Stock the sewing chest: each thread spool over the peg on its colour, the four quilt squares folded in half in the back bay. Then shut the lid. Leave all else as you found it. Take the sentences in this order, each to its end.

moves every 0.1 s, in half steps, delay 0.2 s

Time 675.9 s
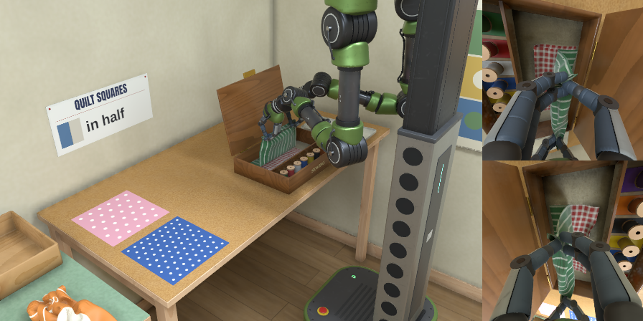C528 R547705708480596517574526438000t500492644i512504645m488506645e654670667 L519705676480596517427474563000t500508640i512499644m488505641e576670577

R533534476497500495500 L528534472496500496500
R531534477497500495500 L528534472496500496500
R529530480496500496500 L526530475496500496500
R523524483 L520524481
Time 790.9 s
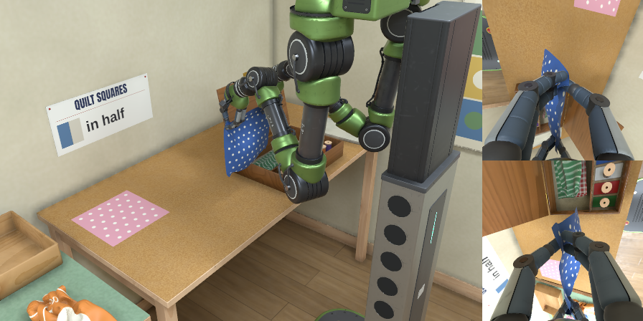C528 R516661650474594523572535439000t500492647i512506648m488508648e607670608 L485660615474594522428466561000t500504646i512499646m488497647e540669532

B517438500
B516441500
B515445499
B514450500
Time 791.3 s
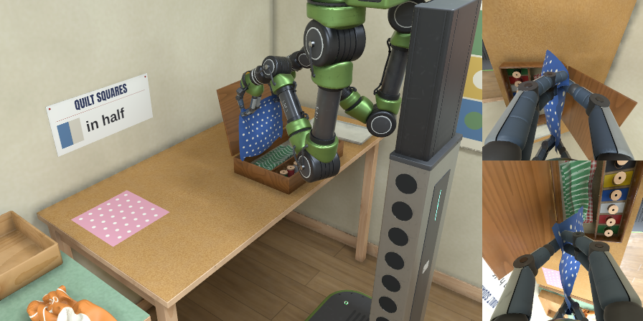C528 R529661677474594522572535439000t500492647i512506648m488508648e619670635 L498660642474594522428466561000t500504646i512499646m488497647e552669559

B513454500
B511459500
B510464500
B508470500
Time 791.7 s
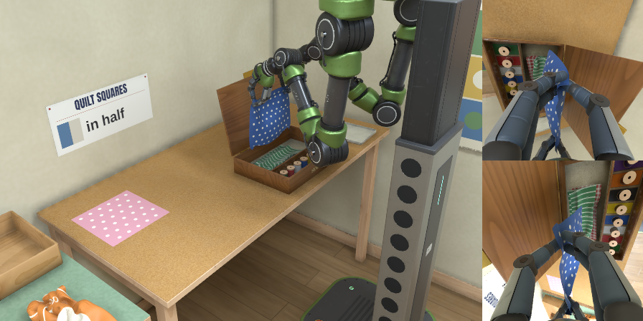C528 R539661698474594522571535439000t500492647i512506648m488508648e629670656 L508660663474594522428466561000t500504646i512499646m488497647e562669580

B507476500
B505483500
B503489500
B501495500
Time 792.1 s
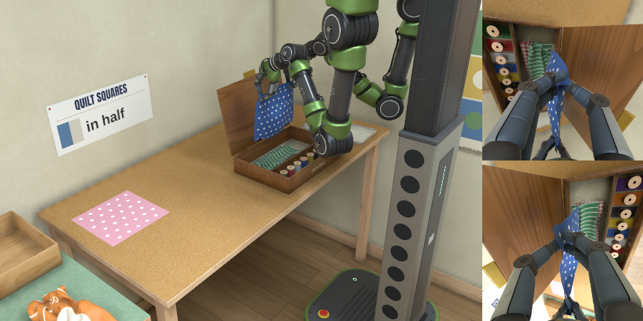C528 R545661711474594522571535439000t500492647i512507648m488508648e635670669 L514660676474594522428466561000t500504646i512499646m488497647e568670592

hold
hold
hold
hold
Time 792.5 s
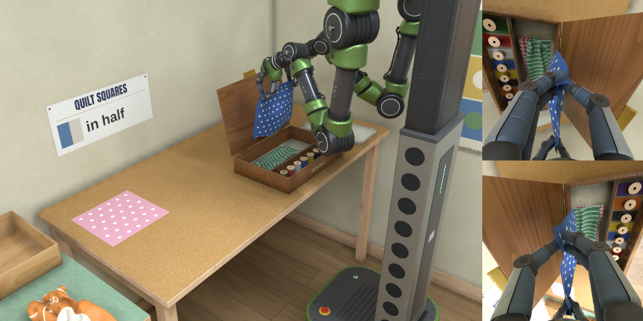C528 R546660714474594523571535439000t500492647i512507648m488508648e637670672 L515660679474594522428466561000t500504646i512499646m488497647e570670595

hold
hold
hold
hold
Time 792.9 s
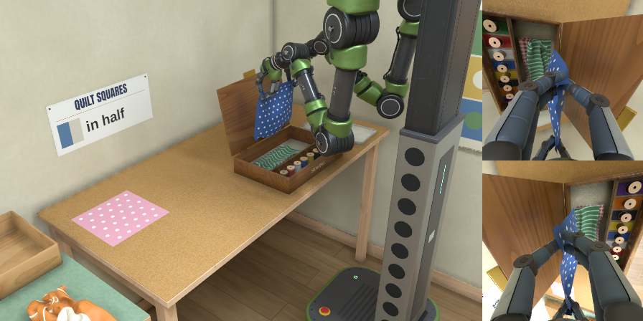C528 R546661713474594523571535439000t500492647i512507648m488508648e636670671 L515660678474594522428466561000t500504646i512499646m488497647e570669595

hold
hold
hold
hold
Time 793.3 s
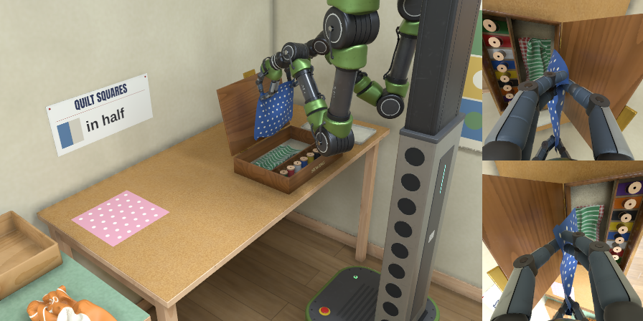C528 R546660713474594523571535439000t500492647i512506648m488508648e637670671 L515660678474594522428466561000t500504646i512499646m488497647e570669595

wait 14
R500506497 L500508497
R498516496 L498516496
R494528498 L495528496
R491536498 L493536496
R489536501 L490538499
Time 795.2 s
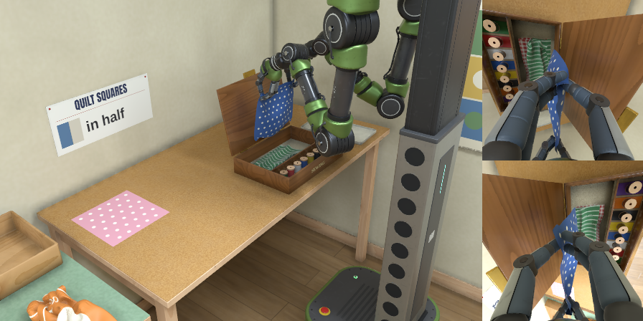C528 R545661713474594523571535439000t500492647i512506648m488508648e637670671 L515661678474594522428466561000t500504646i512499646m488497647e570670594

R486534504 L487534502
R478526513 L481528510
R472522520 L473524519
R465518528 L465518528
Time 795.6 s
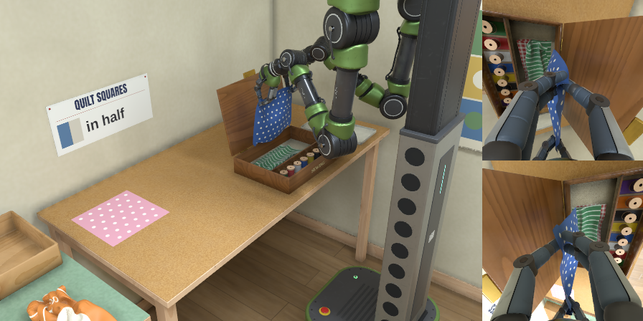C528 R544667713474594523572535439000t500492647i512506648m488508648e639670671 L513667678474594522428466561000t500504646i512499646m488497647e571670591

R461516532 L461516532
R462516534 L461514532
R468516530 L466516529
R480520520 L479518521
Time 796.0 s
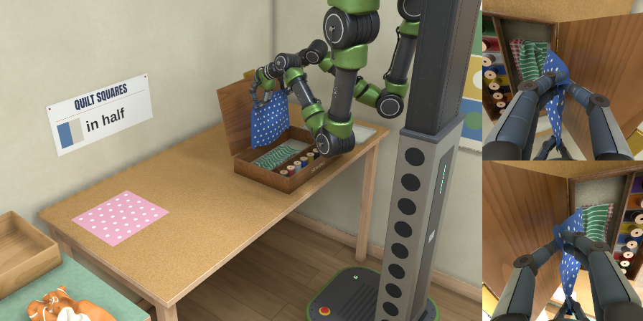C528 R538671717474594523572534439000t500492647i512506648m488508648e636669672 L508671682474594522428466561000t500504646i512499646m488497647e569670594

R491524511 L491524511
R501532498 L500532500
R509538492 L507538492
R513540488 L513542488
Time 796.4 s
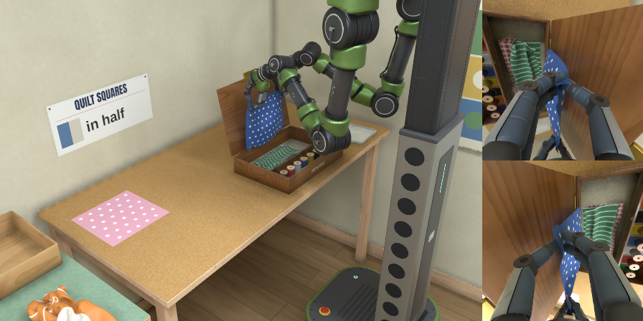C528 R534674722474594523572534439000t500492647i512506648m488508648e633669673 L504674686474594522428466561000t500504646i512499646m488497647e567669597

R518540486498498499500 L518540486498500499500
R519538485 L519538485
R522536482497500497500 L522536482497500497500
R523534480497500497500 L524534479
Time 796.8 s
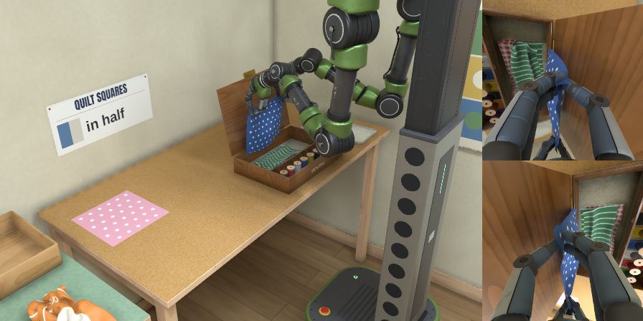C528 R535680720474594523572534439000t500492647i512506648m488508648e637670672 L505680685474594522428466561000t500504646i512499646m488497647e570670593

R525530477497500497500 L527530478497500497500
R524526479497500497500 L526524480
R522518482 L520518483
L513512488
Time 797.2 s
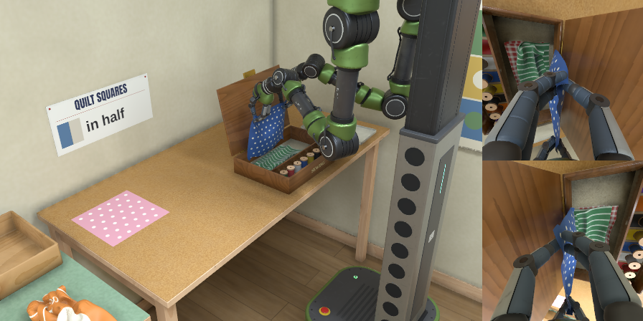C528 R539687717476595521572532439000t500492647i512506648m488508648e643670670 L509687682476595521428468561000t500504646i512499646m488497647e573670587

R508504494
hold
hold
R501500498
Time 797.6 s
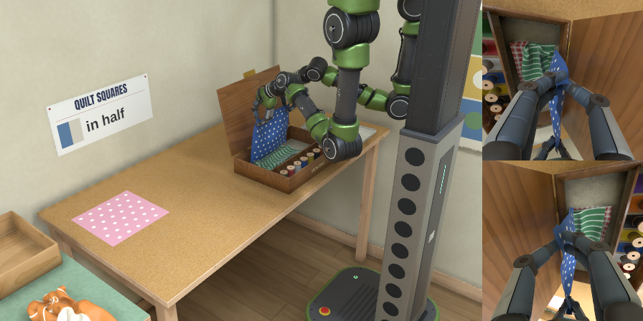C528 R541689715476595520573531439000t500492647i512506648m488508648e645670669 L511689680476595520428469561000t500504646i512499646m488497647e574670586

hold
hold
hold
L504498498
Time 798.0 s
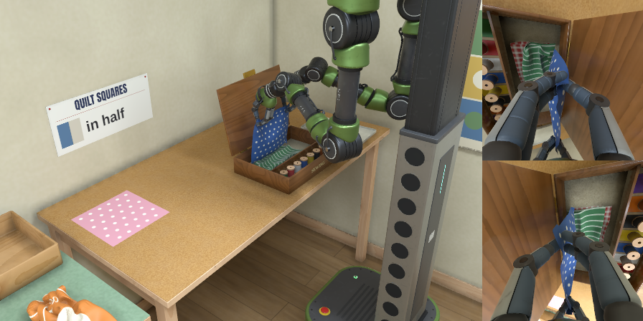C528 R541689715476595520573531439000t500492647i512506648m488508648e645670669 L511689680476595520428469561000t500504646i512499646m488497647e574670585

hold
hold
hold
hold
hold
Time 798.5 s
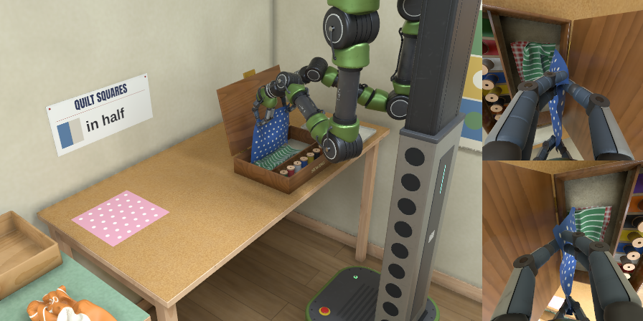C528 R541689715476595520573531439000t500492647i512506648m488508648e645670669 L511689680476595520428469561000t500504646i512499646m488497647e574670585

hold
hold
hold
hold
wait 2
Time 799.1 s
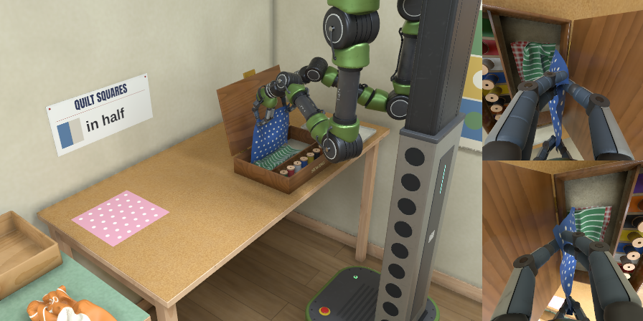C528 R541689715476595520573531439000t500492647i512506648m488508648e645670669 L511689680476595520428469561000t500504646i512499646m488497647e574670585

hold
hold
hold
hold
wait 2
